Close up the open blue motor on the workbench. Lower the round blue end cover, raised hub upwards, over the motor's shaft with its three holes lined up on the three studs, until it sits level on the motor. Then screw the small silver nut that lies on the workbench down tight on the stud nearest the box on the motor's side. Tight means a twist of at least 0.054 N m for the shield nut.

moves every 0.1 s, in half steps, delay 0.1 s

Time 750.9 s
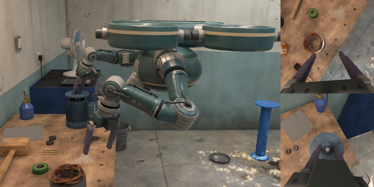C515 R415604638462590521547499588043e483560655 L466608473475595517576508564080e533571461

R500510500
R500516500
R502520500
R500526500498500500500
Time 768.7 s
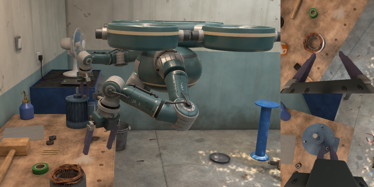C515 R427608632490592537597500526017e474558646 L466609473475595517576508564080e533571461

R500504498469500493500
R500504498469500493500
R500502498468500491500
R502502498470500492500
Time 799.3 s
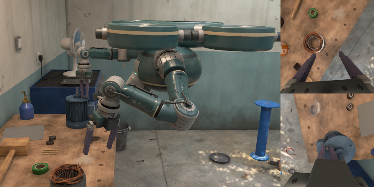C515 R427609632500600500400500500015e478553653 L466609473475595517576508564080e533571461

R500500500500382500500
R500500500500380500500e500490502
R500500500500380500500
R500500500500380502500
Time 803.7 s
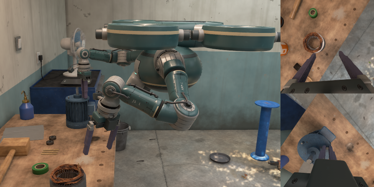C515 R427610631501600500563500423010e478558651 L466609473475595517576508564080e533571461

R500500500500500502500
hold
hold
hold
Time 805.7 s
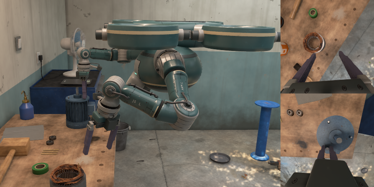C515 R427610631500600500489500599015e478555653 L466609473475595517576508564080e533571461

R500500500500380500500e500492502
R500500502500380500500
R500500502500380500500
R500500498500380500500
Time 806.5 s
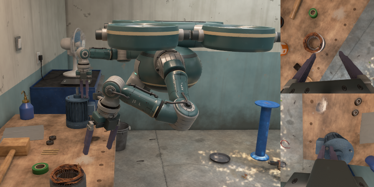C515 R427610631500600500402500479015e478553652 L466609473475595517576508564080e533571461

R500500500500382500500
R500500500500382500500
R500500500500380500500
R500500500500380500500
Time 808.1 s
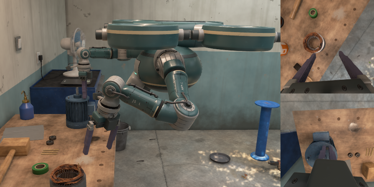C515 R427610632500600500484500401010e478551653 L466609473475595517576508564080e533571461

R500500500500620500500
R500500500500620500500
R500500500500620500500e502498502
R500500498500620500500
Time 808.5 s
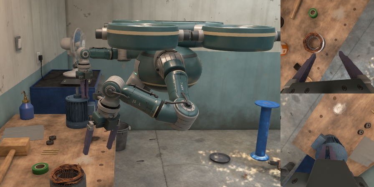C515 R427610632500600500416500446010e478553653 L466609473475595517576508564080e533571461

R500500498500620500500
R500500498500620500500
R498500498498620500500
R498500498498620500500
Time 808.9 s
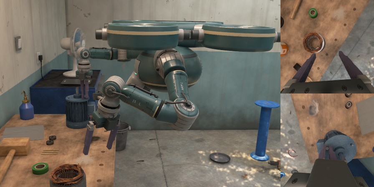C515 R427610632500600500403500526010e478553653 L466609473475595517576508564080e533571461

R498500498500620500500
R498500498500618500500e500500500
R498500498500620500500
R498500500500620500500
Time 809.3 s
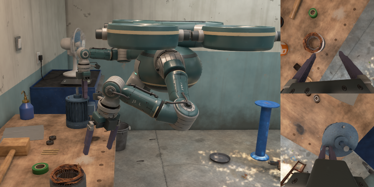C515 R427610632500600500454500589010e478554652 L466609473475595517576508564080e533571461

R498500500500618502500
R498500500500618502500
R498500500500620500500
R498500500500620500500e502502500
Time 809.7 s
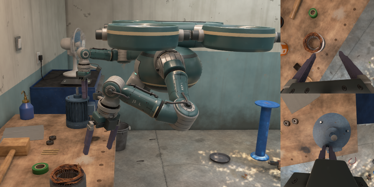C515 R427610631500600500535500594010e478555652 L466609473475595517576508564080e533571461

R498500500500620502500
R498500500500620502500
R498500500500622500500
R498500500500620500500
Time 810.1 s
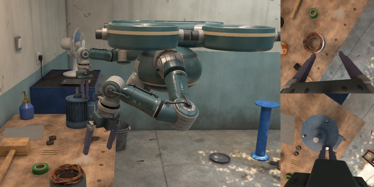C515 R427610631500600500593500537010e478556652 L466609473475595517576508564080e533571461

R498500500500618500500e500504498
R498500502500620500500
R498500502500620500500
R500500502500612502500
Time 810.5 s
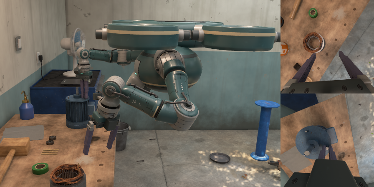C515 R427610631501600500590499456010e478557651 L466609473475595517576508564080e533571461

R500500500500574502500
hold
hold
hold
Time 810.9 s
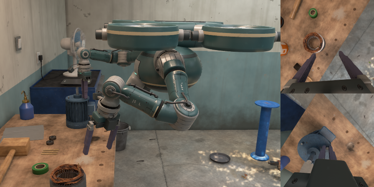C515 R427610631500600500563500422010e478558651 L466609473475595517576508564080e533571461

R500500500500492500510
R500500500500476500504e498490502
R500500500500440500500
R500500500500406500500
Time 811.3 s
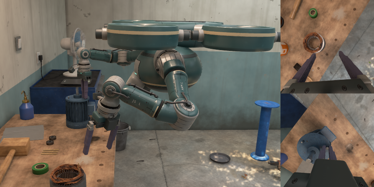C515 R427610631500600500572500430010e478558652 L466609473475595517576508564080e533571461

R500500500500386500500
R500500500500382500500
R500500500500380500500
R500500500500380500500
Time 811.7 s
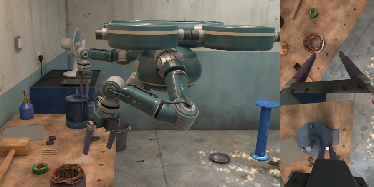C515 R427610631500600500600500501014e478556652 L466609473475595517576508564080e533571461

R500500500500382500500
R500500502500382500500
R500500502500380500500e501488504
R500500500500380500500
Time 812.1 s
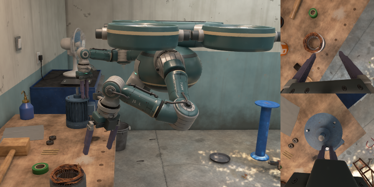C515 R427610632500600500567500575014e478556652 L466609473475595517576508564080e533571461

R500500500500380500500
R500500498500382500500
R500500500500382502500
R500500500500380502500
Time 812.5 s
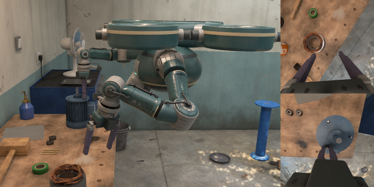C515 R427610631500600500490500599014e478554652 L466609473475595517576508564080e533571461

R500500500500380500500
R500500498500380500500
R500500500500380500500
R500500500500380500500e500490502
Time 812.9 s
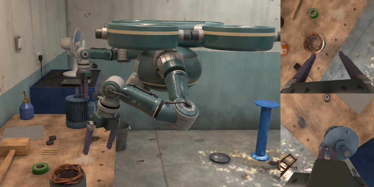C515 R427610631500600500419500559014e478554653 L466609473475595517576508564080e533571461

R500500500500382500500
R500498500500382502500
R500500500500382502500
R500500500500380500500
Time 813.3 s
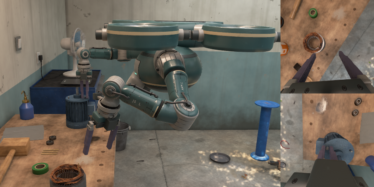C515 R427610631500600500402500480014e478553653 L466609473475595517576508564080e533571461

R500500500500382500500
R500500500500380500500
R500500500500380500500
R498500500500382500500
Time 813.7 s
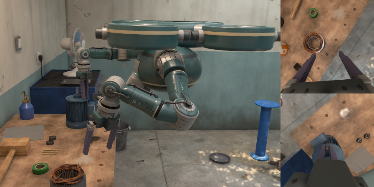C515 R427610631500600500449500414014e478552653 L466609473475595517576508564080e533571461

R500500500500380500500e500490502
R500500500500388502500
R500500500500426500500
R500500500500470500500
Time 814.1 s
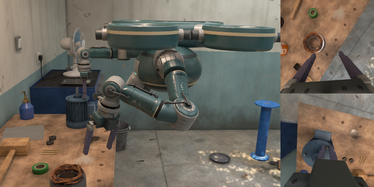C515 R427610631500600500525500403014e478551653 L466609473475595517576508564080e533571461

hold
hold
hold
R500500502500510500486
R500500502500524500500
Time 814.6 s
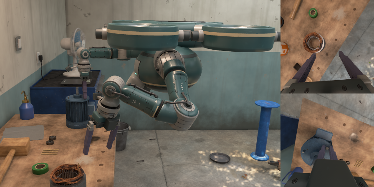C515 R427610631500600500531500405014e478551653 L466609473475595517576508564080e533571461

R500500500500560500500
R500502500500594500500
R500502500500614500500
R500502500500618500500
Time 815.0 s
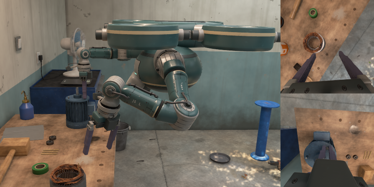C515 R427610632500600500493500400010e478552653 L466609473475595517576508564080e533571461

R500502500500620500500
R500502500500620500500e502498502
R500502500500618500500
R500502500500618500500
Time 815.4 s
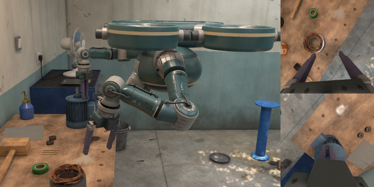C515 R427610632500600500421500438010e478552653 L466609473475595517576508564080e533571461

R500502500500620500500
R500502500500620500500
R500502498500618500500
R498502498500618500500
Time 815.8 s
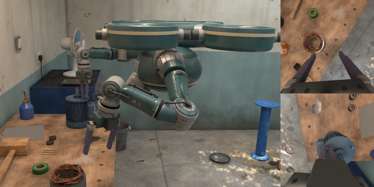C515 R427610632500600500401500516010e478553653 L466609473475595517576508564080e533571461

R498502498500618500500
R498502500500620500500e500500500
R498502500500620502500
R498502500500618502500
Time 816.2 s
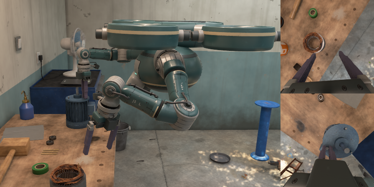C515 R427610632501600500446500584010e478554652 L466609473475595517576508564080e533571461

R498502500500618500500
R498502500500620500500
R498502500500620500500
R498502500500618502500
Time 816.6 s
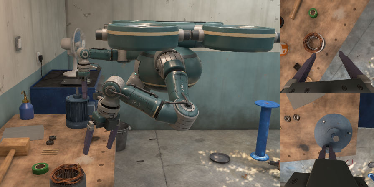C515 R427610631501600500525500597010e478555652 L466609473475595517576508564080e533571461

R498502500500618502500e498498500
R498502500500620500500
R498502500500620500500
R498502500500620500500
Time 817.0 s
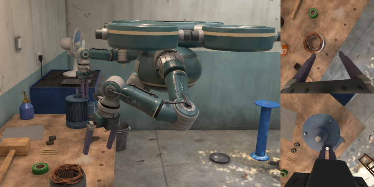C515 R427610631500600500588500547010e478555652 L466609473475595517576508564080e533571461

R498502502500620500500
R498502502500618500500
R498502502502618500500
R500502502502612500500
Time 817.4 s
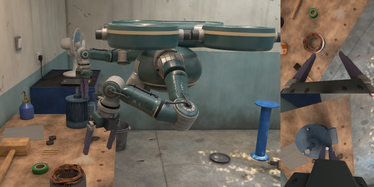C515 R427610631500600499594500466010e478557652 L466609473475595517576508564080e533571461

R500502500502574500500
R500502500500530500500
hold
hold
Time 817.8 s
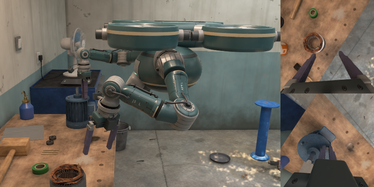C515 R427610631500600500563500423010e478558651 L466609473475595517576508564080e533571461

R500502500500490500510
R500502500500476500505
R500502500500440500500e501490504
R500502500500404500500
